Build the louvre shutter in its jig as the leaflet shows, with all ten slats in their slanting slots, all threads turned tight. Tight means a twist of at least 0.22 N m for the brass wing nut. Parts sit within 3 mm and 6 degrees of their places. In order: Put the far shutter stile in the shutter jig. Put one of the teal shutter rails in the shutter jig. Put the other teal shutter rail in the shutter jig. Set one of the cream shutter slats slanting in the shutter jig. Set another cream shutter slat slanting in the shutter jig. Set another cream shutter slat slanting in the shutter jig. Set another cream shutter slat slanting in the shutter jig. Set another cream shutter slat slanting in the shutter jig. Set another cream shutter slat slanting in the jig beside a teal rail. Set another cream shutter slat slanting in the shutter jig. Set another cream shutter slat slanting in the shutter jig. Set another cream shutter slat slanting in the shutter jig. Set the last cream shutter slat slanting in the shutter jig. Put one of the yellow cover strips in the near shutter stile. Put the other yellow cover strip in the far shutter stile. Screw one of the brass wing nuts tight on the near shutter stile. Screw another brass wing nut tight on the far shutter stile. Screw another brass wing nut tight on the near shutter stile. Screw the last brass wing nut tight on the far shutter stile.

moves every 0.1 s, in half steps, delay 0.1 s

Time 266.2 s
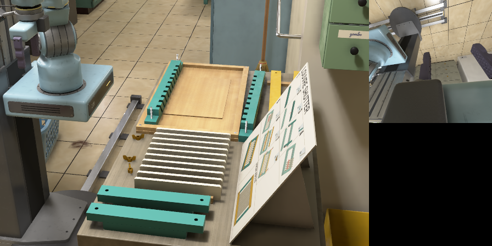C529 R404627571499600500483500401072e403550649

hold
B500495500
B500483500
B500468500
B500456500
B500449500
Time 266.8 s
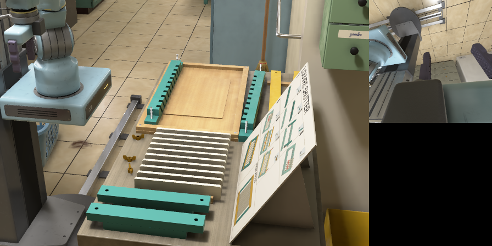C529 R403627559499600500483500401072e401550637

B500448500
B500453500
B500463500
B500479500
hold
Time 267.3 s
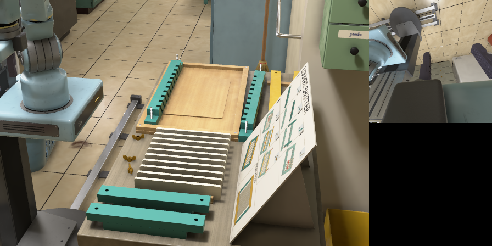C529 R399627536499600500483500401072e397550615

hold
hold
hold
hold
hold
R522508515500494500500
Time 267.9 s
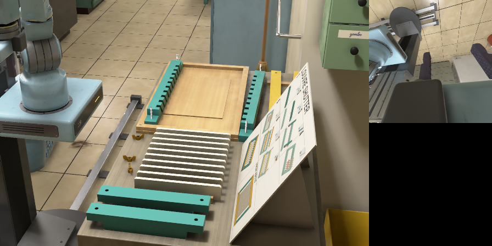C529 R399627537499600500483500401072e397550615

R550518533500486500478
R574526551500478500500
R588530560500474500500
R598532568500472500500
R599534569500472500500
